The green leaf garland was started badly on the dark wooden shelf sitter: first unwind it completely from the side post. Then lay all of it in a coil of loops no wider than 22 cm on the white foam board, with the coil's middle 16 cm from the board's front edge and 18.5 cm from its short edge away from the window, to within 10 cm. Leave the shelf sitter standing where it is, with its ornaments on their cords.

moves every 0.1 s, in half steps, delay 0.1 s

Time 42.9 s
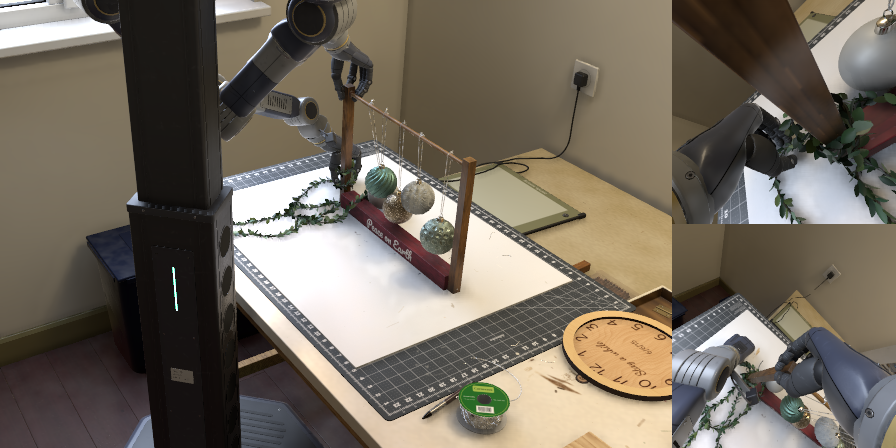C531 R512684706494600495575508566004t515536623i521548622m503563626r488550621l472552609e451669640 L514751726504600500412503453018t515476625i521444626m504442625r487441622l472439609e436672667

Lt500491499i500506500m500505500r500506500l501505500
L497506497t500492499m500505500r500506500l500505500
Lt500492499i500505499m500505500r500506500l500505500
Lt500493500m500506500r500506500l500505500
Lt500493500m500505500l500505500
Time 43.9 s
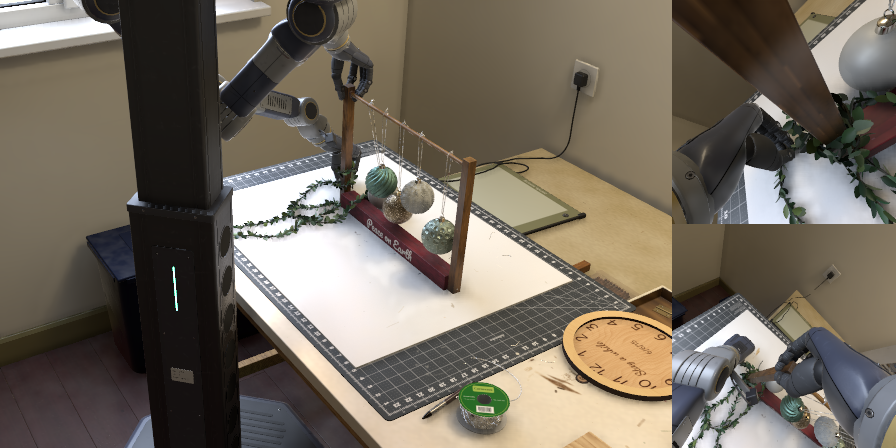C531 R512684706494600495575508566004t515536623i521548622m503563626r488550621l472552609e451669640 L514751726504600500412504453001t515467625i521451625m503452626r487453622l472451609e436672667

Lm501513492
hold
Lt505456476i497522488
hold
hold
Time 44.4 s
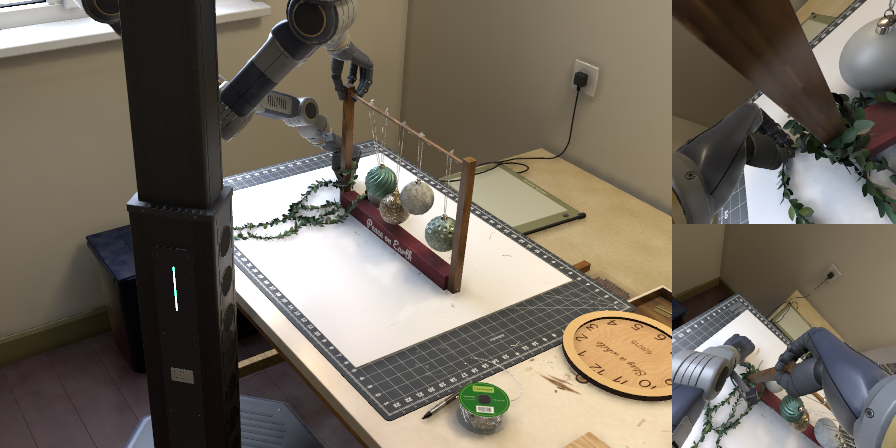C531 R512684706494600495575508566004t515536623i521548622m503563626r488550621l472552609e451669640 L514751726504600500412504453000t515465625i521452625m503453625r487453622l472451609e436672667

hold
hold
L494496498
L492484499500498500500
R499498497 L492476499500496500500
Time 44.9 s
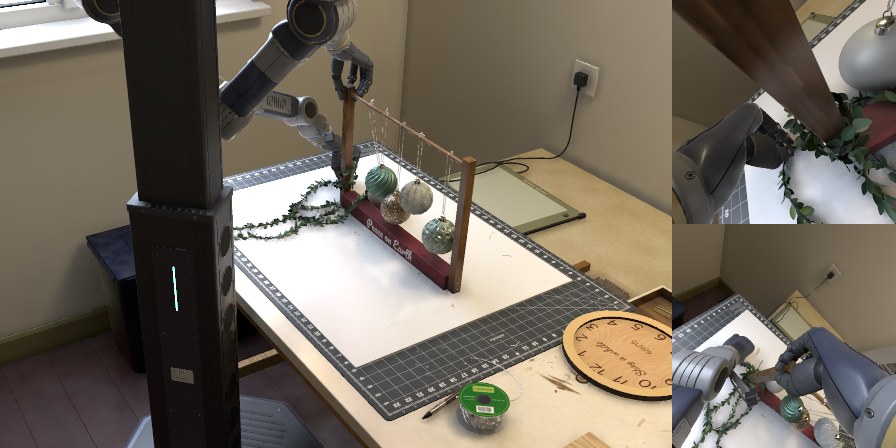C531 R512685706494600495575508566004t515536623i521548623m503563626r488550621l472552609e451669640 L514750726504600500412503453000t515463625i521450626m503453625r487453622l472451609e435672666

L492472499500496500500t506465480m502509495
L492470499t506468481
L492474499500498500500
L496484499t505477488i498515492m501502497r500496500l500497500
Ll501496500
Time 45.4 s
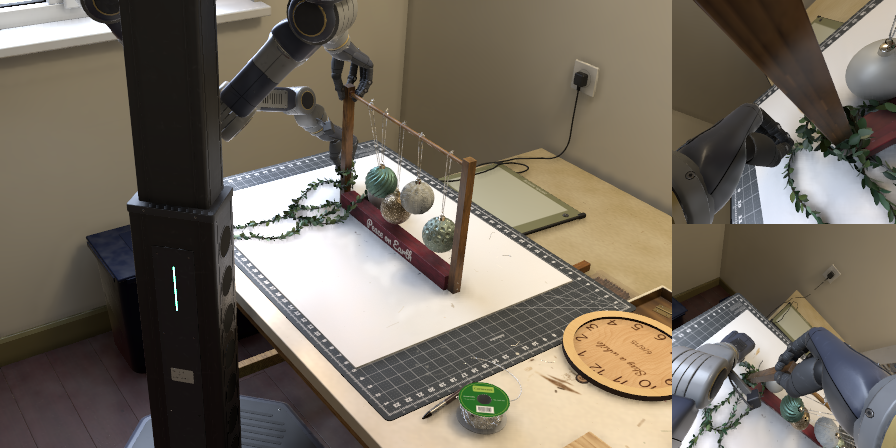C531 R512684706494600495575508566004t515536623i521548622m503563626r488550621l472552609e451669640 L512743726504600500413504451000t514455622i521451625m503456624r487453622l472451609e433675663

Rt501530486m502473485r500498498 Lt505474486i498517491m502503496
Lt505472484i497520490m502505496l500498500
Lt503480489i498515493m501504498
Lt502488494i499511496m499502499
Lt500497498i499506498m498499501
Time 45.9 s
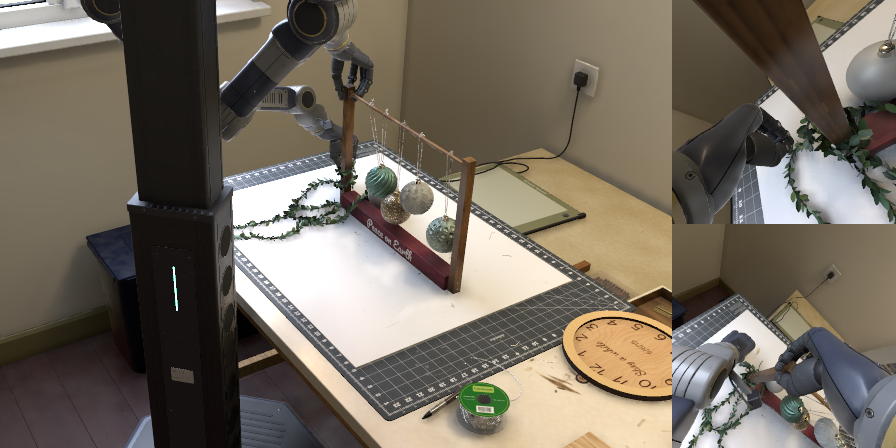C531 R512684706494600495575508566005t515536623i521548623m503562626r487550621l472552609e451669640 L512743726504600500413504451000t515453622i522448626m505453624r487449622l472447609e433675662

Lt499506501i499502500m499497502
Lt499505500
Li500502500m500498501
hold
Lt501498499i500502499
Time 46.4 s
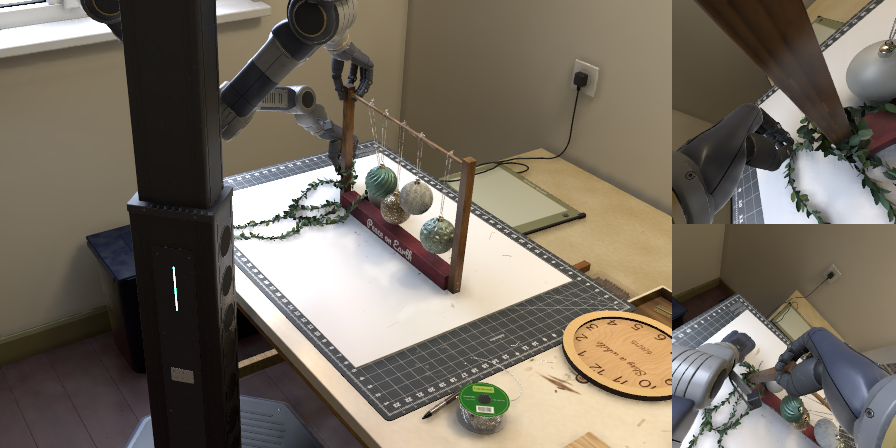C531 R512684706494600495575508566005t515536623i521548623m503562626r487550621l472552609e451669640 L512743726504600500413504451000t514459622i522449626m503450626r487449622l472447609e433675662

Lt502486495i499507497m500504498
L499498497498504499500t502490496i500502499m500501498r500497500l500497500
L501500496496514500500t501503500i501491501m500492500r500492500l498491501
L502500494496518500500t501516502i500479502m499484501r500487500l499486500
L503500493496520500500t500519502i501479501m500484501r500484500l500488500
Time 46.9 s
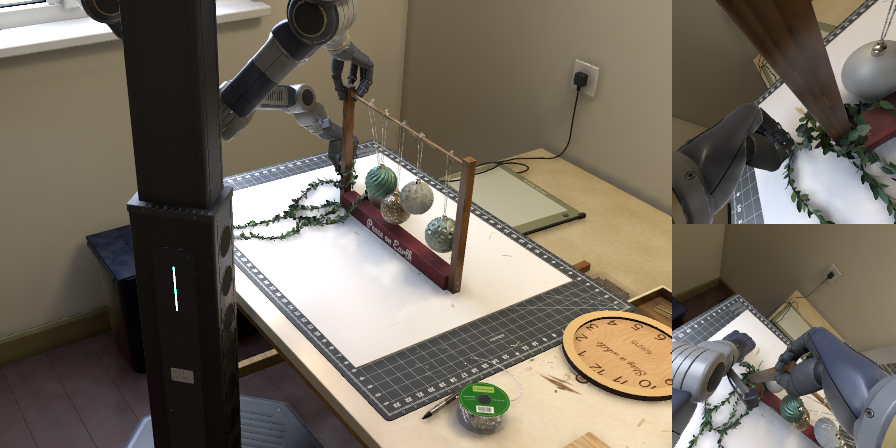C531 R512684706494600495575508566005t515536623i521548623m503562626r487550621l472552609e451669640 L513744726504600498410502456000t514459621i522449626m503447625r487444622l471442610e433675664

L501502492494520500500t500515502i500484501m501488501r500489500l501492500
L503500493494520500500i499494500m501494500l501494500
L503500493494518500500
L502500494494518500500t501500500i499501499
L500506494496514500500
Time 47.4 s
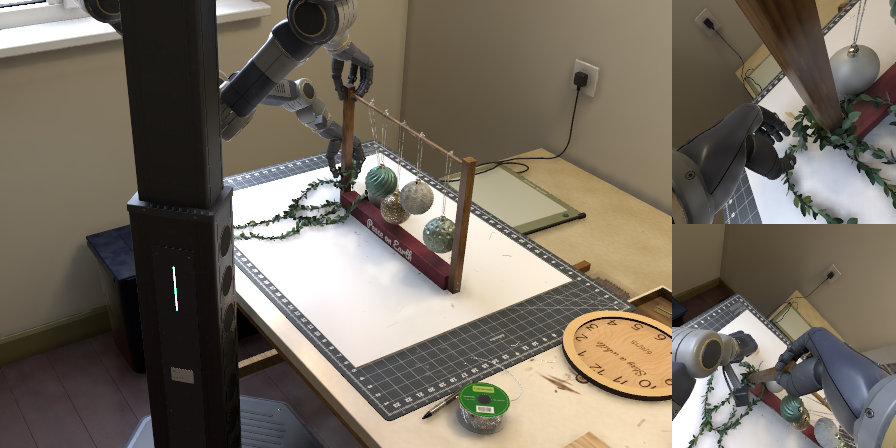C531 R512684706494600495575508566005t515536623i521548623m503562626r487550620l472552609e451669640 L514744724503600491404500473031t514476624i522430626m504432626r487431622l472429610e435671670

L499514497
L499520497t501499501i499501500
L499520497
L499520497
L498518499
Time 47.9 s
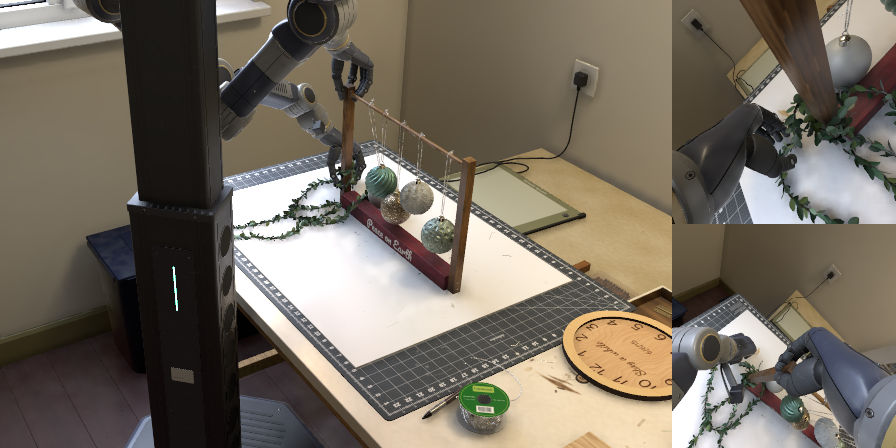C531 R512684706494600495575508566005t515536623i521548623m503562626r487550621l472552609e451669640 L514749724502599490403500478029t515475624i521432626m504432626r487431622l472429610e437667675

L498512499
hold
hold
Lm500498501
hold
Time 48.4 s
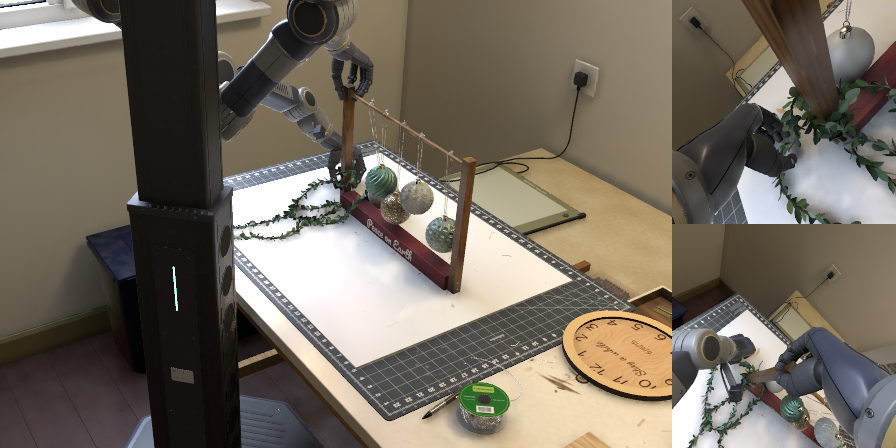C531 R512684706494600495575508566005t515536623i521548623m503562626r487550621l472552609e451669640 L514751724502599490403500478028t515475625i521432626m504433625r487431622l472429610e438665678

hold
Ri500499500r500499500 L495500496
Lt500495500i500506500m500503501r500505500l500505500
Lt500494500i500507500m500504501r500506500
Lt500494500i500507499m500505500r500506500l500506500
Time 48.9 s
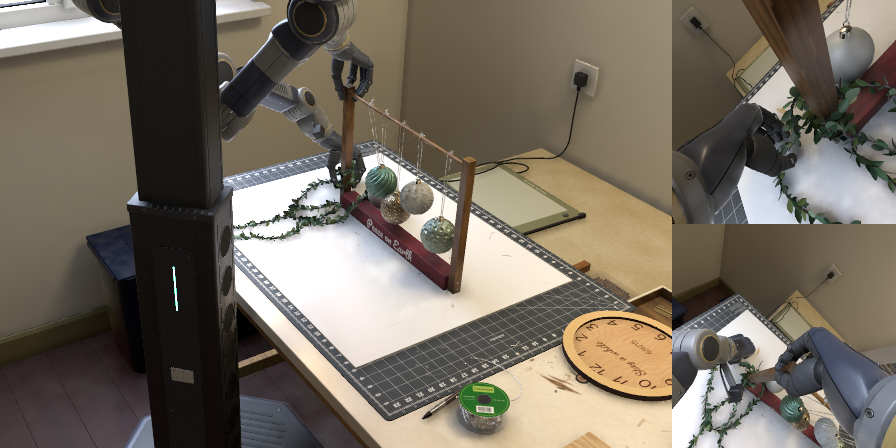C531 R512684706494600495575508566004t515536623i521548623m503562626r487550621l472552609e451669640 L514751724503599490403500478024t515473625i521434626m504433625r487433622l472431610e438665678

Lt500495500i500507500m500506500r500506500l501506500
Lt500495500i500506500m500506500r500506500l501506500
L496500494t500495500i500506500m500505500r500506500l500506500
Lt500495500i500507500m500505500r500506500l500506500
Lt500495500i500507500m500505500r500506500l500506500
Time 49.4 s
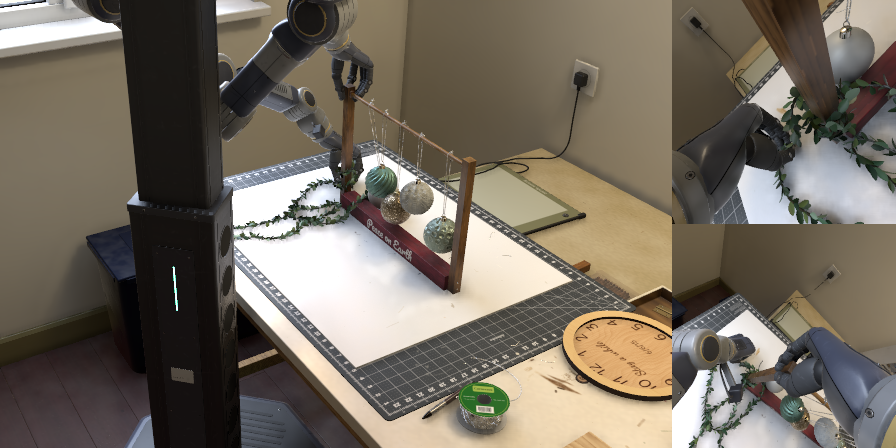C531 R512685706494600495575508566004t515536623i521548623m503562626r487550621l472552609e451669640 L514751724502599490403500478009t515466625i521444626m504441625r487442622l473440610e438665677

Lt500494500i500508499m500505500r500506500l500506500
Lt500492499i500507498m500506500r500506499l500506500
Lt499496499m500506500r500506499l500506499
Li500504499m500507499
Lm500508499
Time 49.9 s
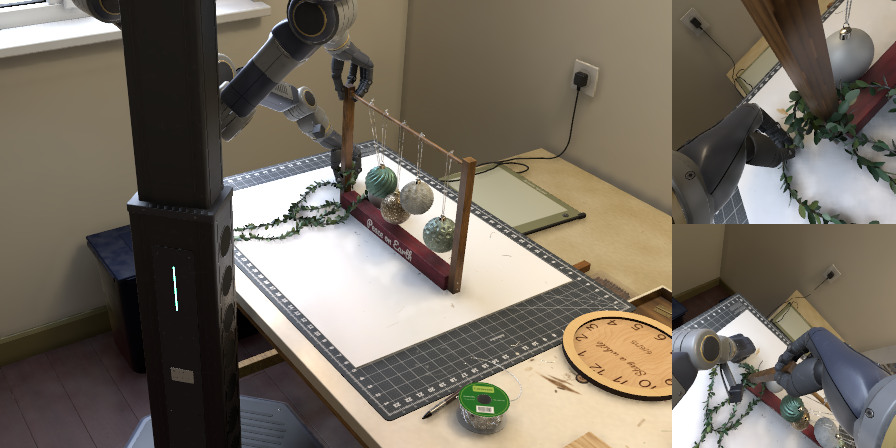C531 R512684706494600495575508566004t515536623i521548623m503562626r487550621l472552609e451669640 L514751724502599490403500478004t516466626i521448626m504446627r487452621l472450609e438666677

Lt500489497i500505498m500503498
Lt500484495i499508497m501503498
Lt501478493i499511496m501503497
Lt501478493
hold
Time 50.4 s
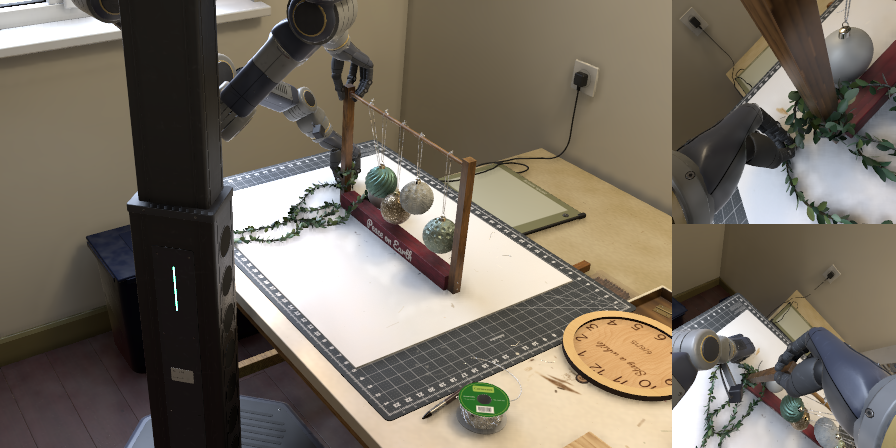C531 R512684706494600495575508566004t515536623i521548623m503562626r487550621l472552609e451669640 L514751724502599490403500478001t515464626i522448626m504449626r487453621l472451609e438666677

hold
L495492502500498500500
L490484509500494500500
L488476515503490499500m500505498
L485474516503488499500t501481494i498511496m500504498
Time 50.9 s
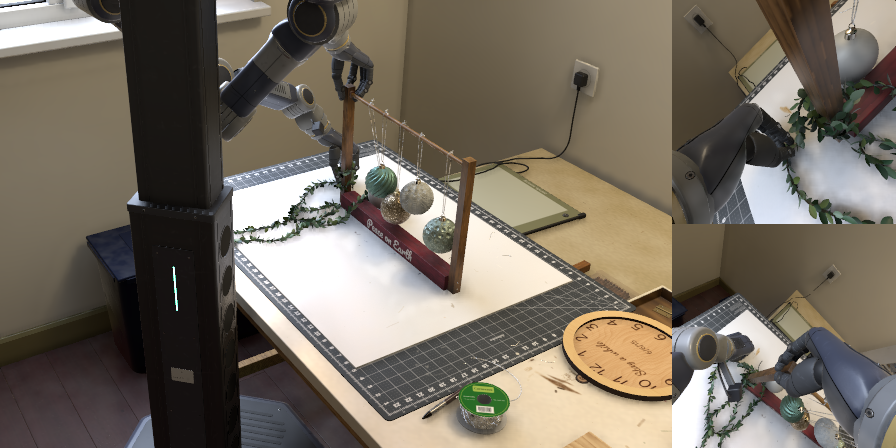C531 R512685706494600495575508566004t515536623i521548623m503562626r487550621l472552609e451669640 L512749726502599490403500475001t516464626i522448626m504448625r487453621l472451609e437667676

L485474516504486501500t500486496i498509497m500503499
L488474515506484502500t500487496i498508497
L492484510
hold
hold
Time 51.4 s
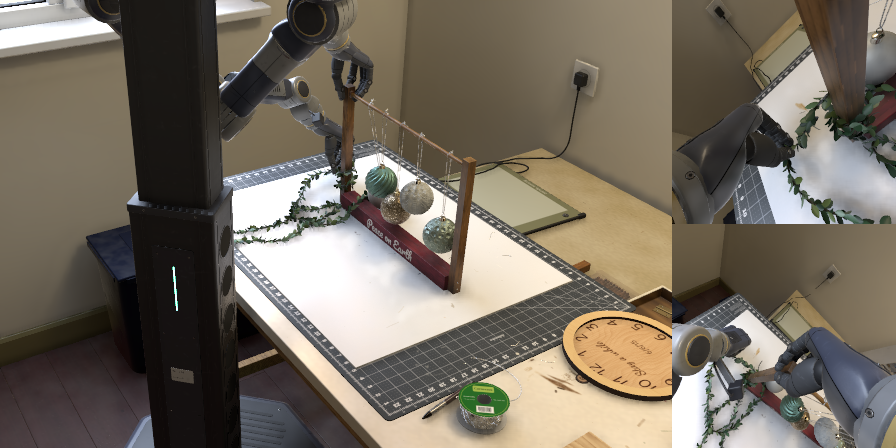C531 R512684706494600495575508566004t515536623i521548623m503562626r487550621l472552609e451669640 L510744730503600494407500464001t515464626i521449626m504449626r487453621l472451609e434672670

L499498497
hold
Lt501485495i500508497
Lt502479493i499511496m501504498
Lt502474491i499513495m501505498
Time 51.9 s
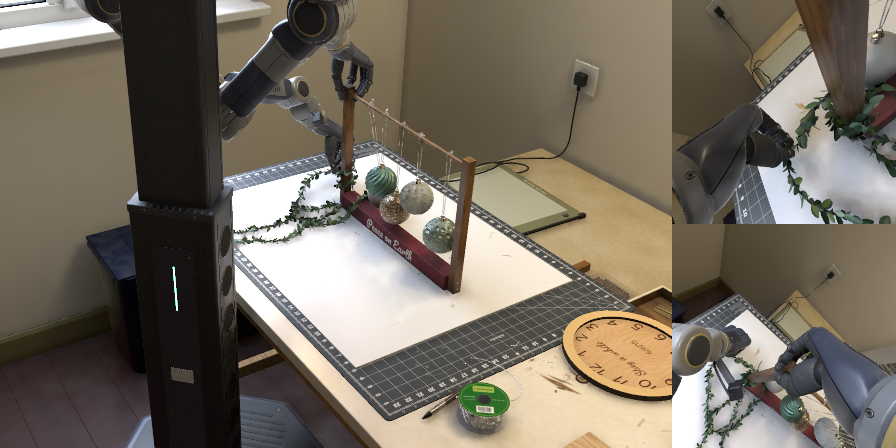C531 R512685706494600495575508566004t515536623i521548623m503562626r487550621l472552609e451669640 L510744730503600494406500465001t515464626i521449626m504449625r487453621l472451609e434672670

Lm500505497
L497498501500498500500t502474490
L489492511504490501500t501474490i497514494m500506497
L479486520509480504500
L476484523511478504500
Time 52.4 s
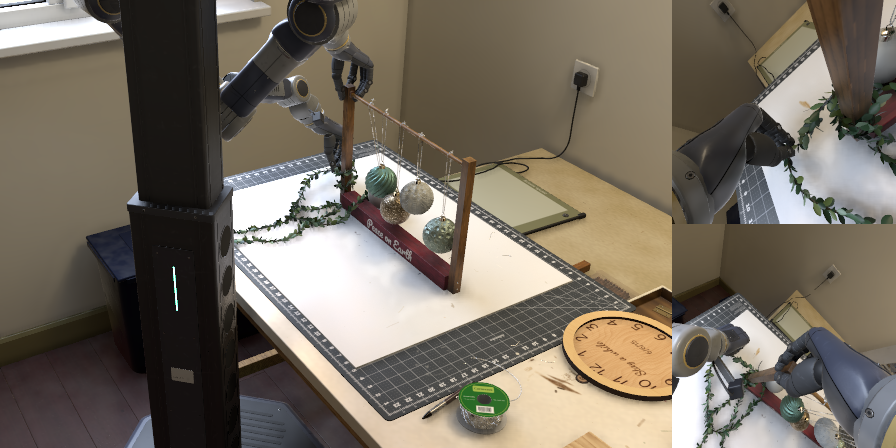C531 R512685706494600495575508566004t515536623i521548623m503562626r487550621l472552609e451669640 L508743732502600496409500460000t516464626i523450626m503450625r487453621l472451609e433673670

L473486524509480506500
L473488524507480505500
L473490526507482503500
L469492529508484501500t502473489i496515493m501506497
L463496535506484502500t502469487i496518493m501507497
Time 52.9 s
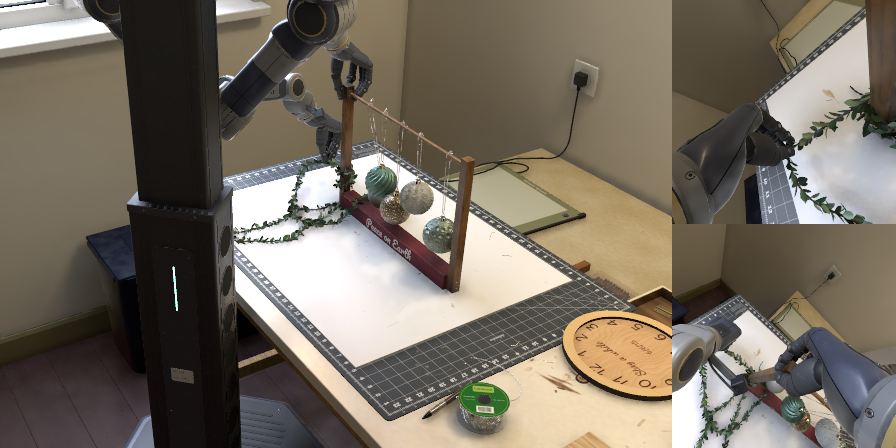C531 R511684707493600495574508566004t515536623i521548623m503563626r487550621l472552609e451669640 L502739738499600503418501443000t516463626i524448626m504450625r487453621l472451609e430676666

L460496540506484502500t503465484i496520491m501508496
Rt504534482i499488493m501482493r501497499 L457498543507484503500t502465482i498522490m501507496
L467496528506486502500t505466480i500525488m501507496e501500498
L468494526504486500500t505463477i498527486m500507495
L471494525504488500500t505464478i497526487
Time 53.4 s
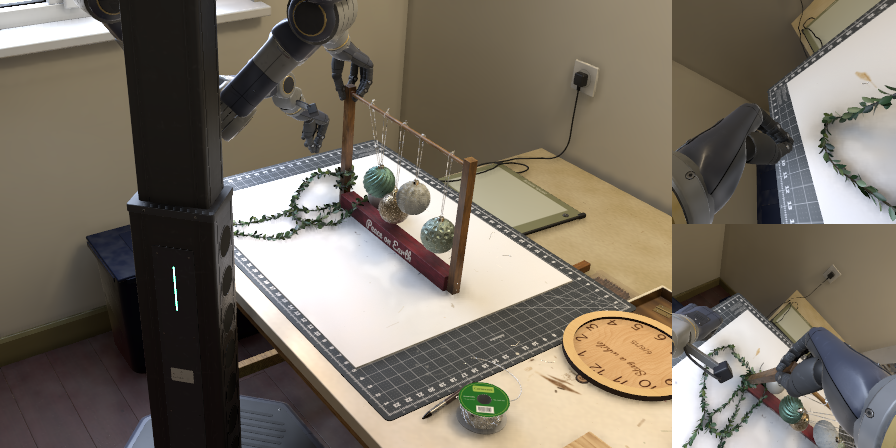C531 R512685706494600495575508566004t513536623i518548622m502563627r487550621l472552609e451669640 L493739747497600507426502433000t516455624i521448626m506454624r487453621l472451609e429677665

L472496523504488501500t501484493i498511495m499501499r500496500l500496500
Rt508534482i502490495m502481492 L483496515502492501500t502493497i498507497m501498501
Lt502494498
Ri501495498m503480491 Lt501487494i500512495m500501500
Rt508535481i500497499m503477490r501494497l499498500 Lt501488494i500512496m500501500
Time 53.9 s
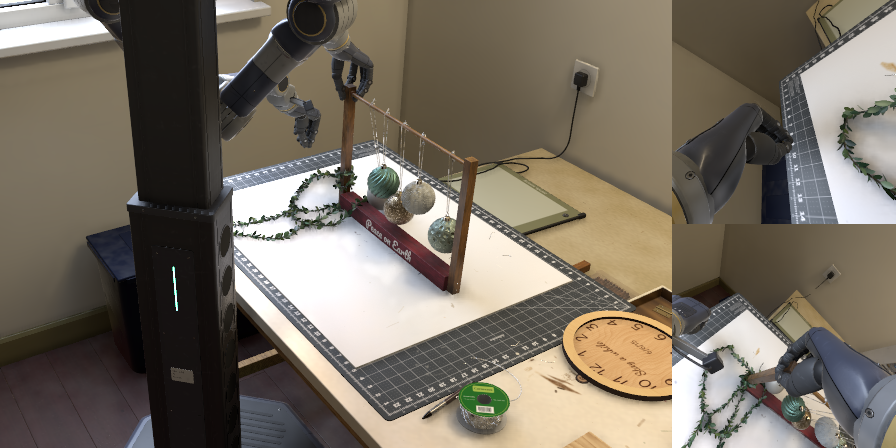C531 R512684706494600495575508566001t514537623i520542620m502564627r488551622l472552609e451669640 L488738752496600509432504427000t515454623i521446626m504453623r487449621l472447609e428677666

Lt500495497i500507498m500498501
Lt499502500i499503499m500496502
Rl500497499
Lt499500499i499503499
Ri500498499l501498499
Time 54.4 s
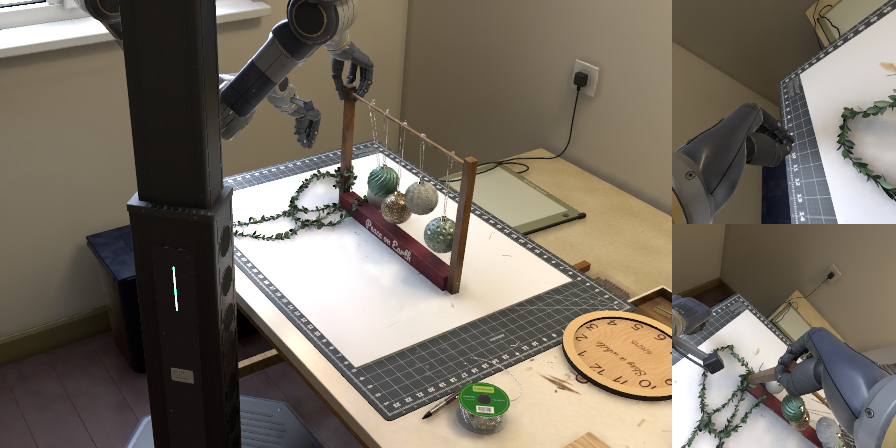C531 R512684706494600495574508566001t515537623i520543620m503564628r488550621l471551609e451669640 L488738752496600509432504427000t516455623i523447626m504453624r487449621l472447609e428677666

Lm499498501
hold
Ri500499500m502476490
hold
hold
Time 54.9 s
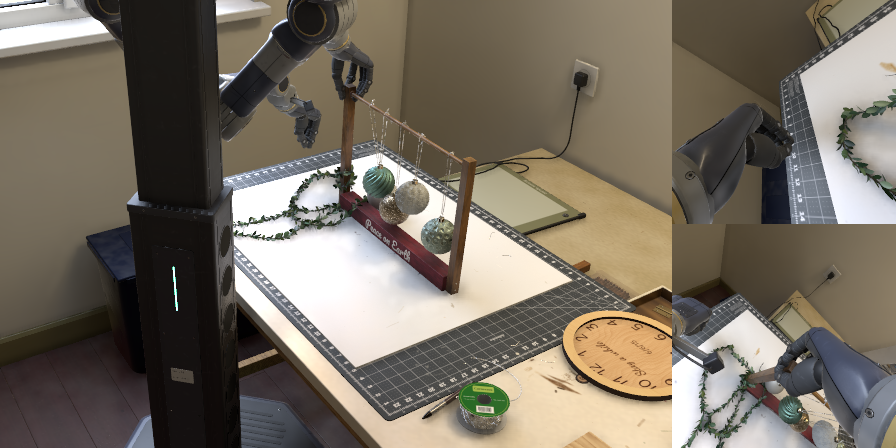C531 R512684706494600495574508566001t515537623i521543620m505564628r488550621l472551609e451669640 L488738752496600509432504427000t515457623i522447626m503451625r487449621l472447609e428677666

Ri499500500m495474488
Rt506530486i500504502m494475489r501496498l501498500 Lm501500500
Rt505525489i500506503m494476489
Rt506527488i500505502l502498499
Rt506530485i500498499
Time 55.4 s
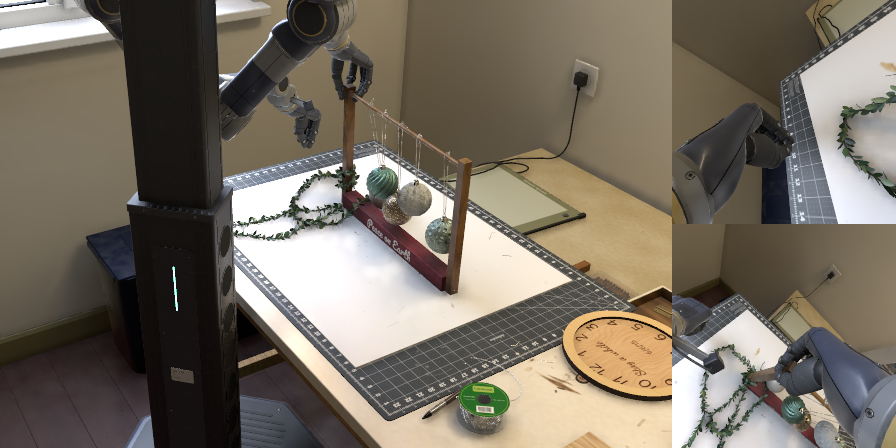C531 R512684706494600495574508566003t516537623i520547623m499564628r488550621l472550609e451669640 L488738752496600509432504427000t515457623i522448626m504451625r487449621l472447609e428677666

Rt506533482i499493496
Rt506534481i499492496m506477489r500496498
Rt506535481i499491496m507475488l499500500
Li499503499
Lt500497500
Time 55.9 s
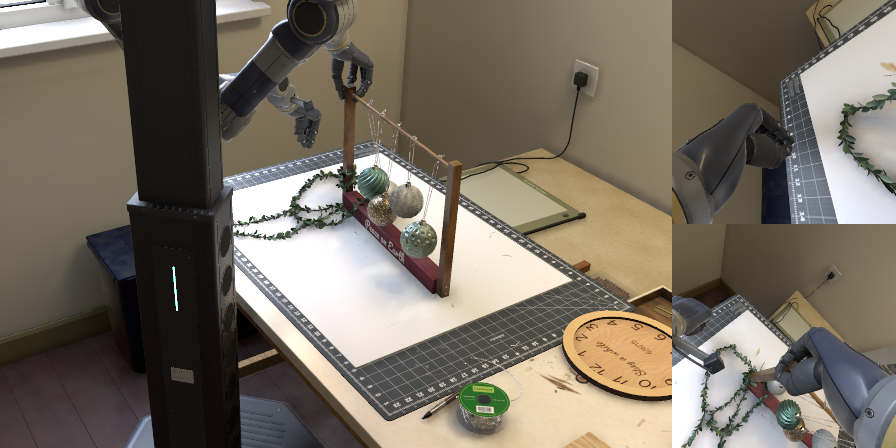C531 R512684706494600495574508566001t516539623i519547622m498563628r487549621l473550608e451669640 L488738752496600509432504427000t515457623i522448626m504451625r487449621l472447609e428677666

Rt500531482i501483491m506481492r501497499l501500500
Rt498522488i502480491m504489496r500500501
Rr500502501l501502500 Li500503499
Rt497517491i499479491m500501502
Rt497518491i498478491 Lt500498499
